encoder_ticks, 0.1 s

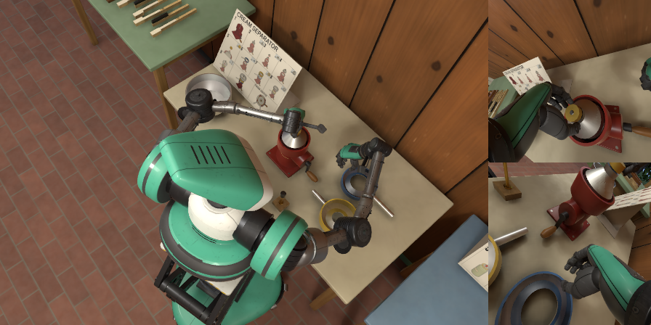R joints 59 32 -38 65 75 -90 -72, 575 -232 72, -2 -17 -98, 2 98 -17, 21, tips 15 29 124, 21 65 126, 4 65 125, -13 66 122, -28 68 109. L joints 86 20 -75 103 43 -104 90, 521 -5 222, -1 -2 -100, -95 -31 1, 40, tips 15 -19 125, 21 -74 125, 4 -74 125, -12 -75 122, -28 -76 109. Torso joints 214. Base. Camera -248 -277 1502, 38 25 -89, 56 -83 1
2720,2416,1613,2787,2897,1028,1224,21,15,29,124,21,65,126,4,65,125,-13,66,122,-28,68,109,3027,2272,1192,3215,2534,863,3071,40,15,-19,125,21,-74,125,4,-74,125,-12,-75,122,-28,-76,109,214,0,0,2048

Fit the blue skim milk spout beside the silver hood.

2720,2416,1614,2787,2897,1028,1224,22,15,29,124,21,65,126,4,65,125,-13,66,122,-28,68,109,3042,2179,1182,3107,2550,719,3289,38,15,-22,125,21,-72,125,4,-72,125,-12,-72,122,-28,-73,109,214,0,0,2048
